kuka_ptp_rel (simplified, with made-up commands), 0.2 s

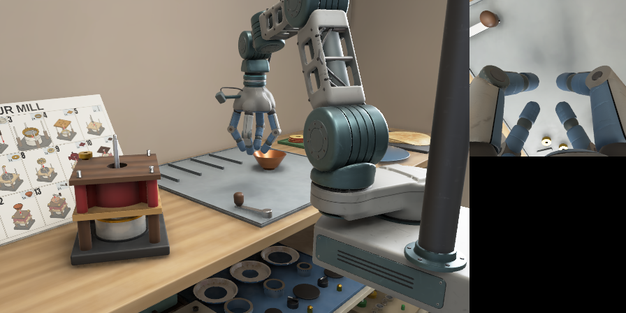R joints -70 94 19 94 -1 67 41, 478 -5 132, 0 1 -100, 43 -90 -1, 38, tips 0 -28 157, 28 0 157, 0 29 157, -29 0 158. Torso joints 585. Base. Camera -265 817 397, 68 -69 -26, -71 -70 0

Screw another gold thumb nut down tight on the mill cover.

PTP_REL {A1 2.17, A2 4.41, A3 2.32, A4 -0.81, A5 0.01, A6 -1.86, A7 -12.52}
GRIP(37.9)
